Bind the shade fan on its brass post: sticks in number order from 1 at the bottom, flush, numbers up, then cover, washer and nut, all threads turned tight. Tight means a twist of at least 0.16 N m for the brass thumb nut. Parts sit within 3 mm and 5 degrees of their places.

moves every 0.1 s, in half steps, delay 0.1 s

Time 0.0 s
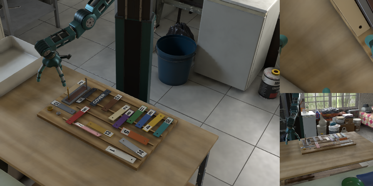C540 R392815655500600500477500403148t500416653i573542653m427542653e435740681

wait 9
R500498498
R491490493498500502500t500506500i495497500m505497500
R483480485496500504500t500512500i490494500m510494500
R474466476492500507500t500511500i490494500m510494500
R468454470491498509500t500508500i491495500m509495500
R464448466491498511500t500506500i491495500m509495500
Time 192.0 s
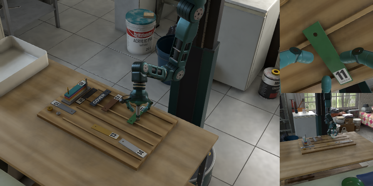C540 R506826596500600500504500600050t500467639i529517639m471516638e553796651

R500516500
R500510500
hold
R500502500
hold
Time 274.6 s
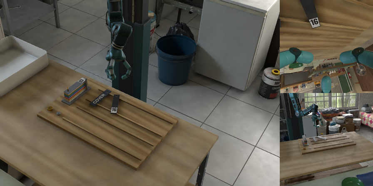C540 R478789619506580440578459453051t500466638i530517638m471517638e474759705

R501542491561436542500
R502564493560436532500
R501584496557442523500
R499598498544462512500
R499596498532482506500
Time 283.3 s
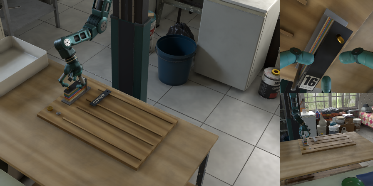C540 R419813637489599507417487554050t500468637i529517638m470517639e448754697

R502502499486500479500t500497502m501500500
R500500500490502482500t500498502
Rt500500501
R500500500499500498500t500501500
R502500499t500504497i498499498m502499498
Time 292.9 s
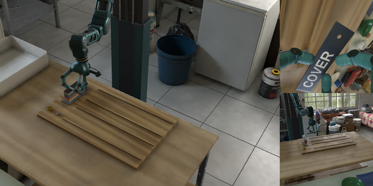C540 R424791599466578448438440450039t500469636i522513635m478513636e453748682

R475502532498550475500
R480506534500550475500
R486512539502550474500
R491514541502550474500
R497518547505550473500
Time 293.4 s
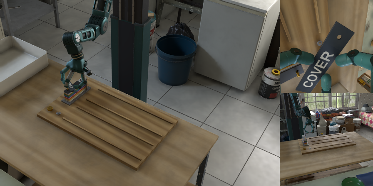C540 R419792608464586464411457485039t500469636i522513635m478513636e450749686

R503518550507550472500
R508522554508548470500
R513526557510548469500
R524528562512546468500
R531528564513546466500
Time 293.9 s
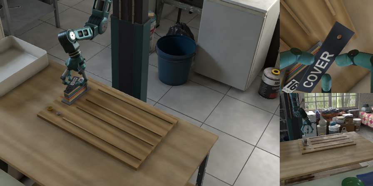C540 R421798622477596484405481524039t500469636i522513635m478513636e450753693

R538530567517546464500
R539528565518542466500
R527516541511526477500
R512506515505512490500
hold
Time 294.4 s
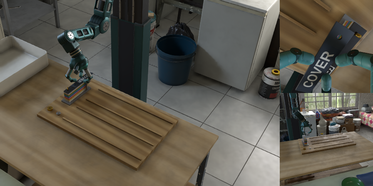C540 R430804637500600499415500553039t500469636i522513635m478513636e451756700

hold
hold
hold
R473504503506498511500
R450510503511498519500
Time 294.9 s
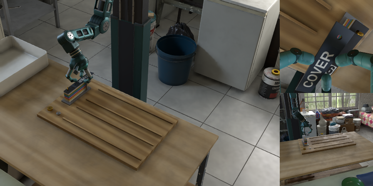C540 R430804637500600500415500553039t500469636i522513635m478513636e451756700

R448510501513498519500
R460508499509498514500
R479506501
R492506501
R501510502
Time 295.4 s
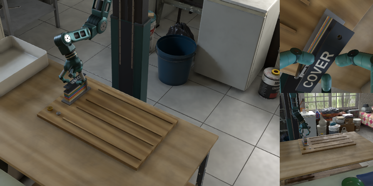C540 R419807637488599508415485551039t500469636i522513635m478513636e448754696

R501514502
R502512499
hold
hold
R500500500
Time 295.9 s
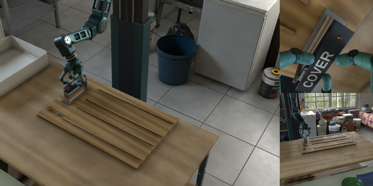C540 R419809637488599508415485551039t500469636i522513636m478513636e449754696

hold
R502508499500502500500
R502516499500504500500t500503499
R502516499500504500500t500502500i499500500m501500500
R500510500t500500501i504502502m496502502
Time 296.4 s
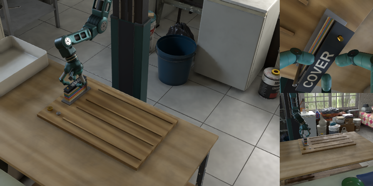C540 R420811637488599508417485553039t500468637i522513635m478513636e449754697

Rt500498502i507504503m493504503
Ri507504503
R500502500t500498501i506503502
Ri502501500
R500500500497500499500
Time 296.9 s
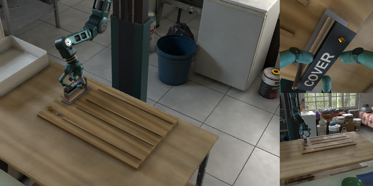C540 R420812637488599508417485553051t500466638i530517638m471517639e449754697

R500498500491502486500
R500498500485502476500
R498498501487502481500t500501500
R498500501495500491500
hold
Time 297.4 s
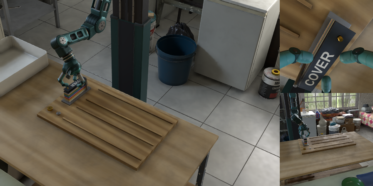C540 R420812637500600500416500555051t500467638i530517638m471517639e447754698

R501500497500500500500t500503498i497498498m502499498
Rt500504498i495497498m504498498
hold
Ri495497500m503498499
Rt500501500m505497500
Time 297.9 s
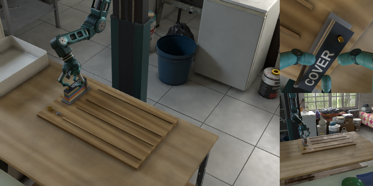C540 R420812637500600500416500555042t500471636i525514636m474515637e446754698

Rt500498501i499500500m504498500
Rt500499500i498499498m502499498
Rt500501499i496498497m503498497
Rt500505498i494497498m506497497
Rt500503499i497498500m503498500
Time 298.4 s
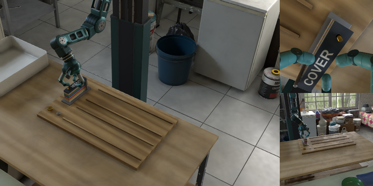C540 R420812637500600500416500555038t500469637i522513635m478513636e446754698

Rt500500501i503502502m497502502
Rt500498501i507504503m493504503
Ri508505502m492504502
R502500499t500498501m495503501
Rm498501500
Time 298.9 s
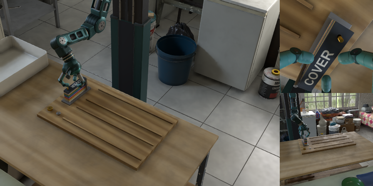C540 R420812637500600500416500555051t500467639i529517638m471517638e446754698

hold
R498500501
hold
hold
R500478500
R499456496500502500500t500503498i497498498m502499498
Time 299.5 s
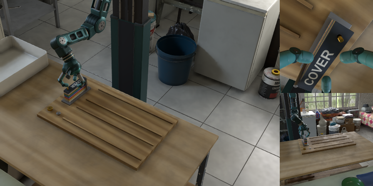C540 R420811637500600500416500555051t500467639i530517638m471517638e446754698

R493442479500510500500t500505498i492495498m507496498
R486444458500520500500i495497499m504498499
R476460438500528500500t500505499i496498499m504498499
R473478427500534500500t500500501i499500500m501500500
R471488423500538500500t500501499i493496498m507496498
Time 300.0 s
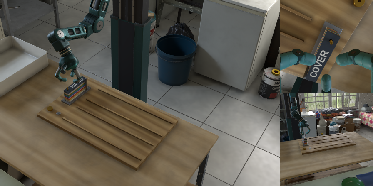C540 R417799627500600500426500567038t500473637i524514636m476514637e442749690

R473490423500538500500t500503500i498499500m502499500
R471490423500536500500t500502499m501500500
R471490423498536501500t500504499i498499499m502499499
R473492427498534501500t500499500i500500501m500500501
R475492435499532503500t500501499i497498499m503498499
